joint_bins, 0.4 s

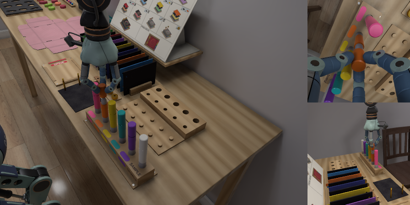R joints 23 6 120 5 46 -29, 339 -149 166, -1 0 -100, 100 6 -1, 16, tips 0 -17 146, 14 8 146, -13 8 146. Torso joints 245. Base. Camera 149 -650 559, 45 62 -64, 83 -55 6

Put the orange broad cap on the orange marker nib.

126 136 132 126 116 131 1 128 128 128 128 128 128 128 128 128 128 128 128 128
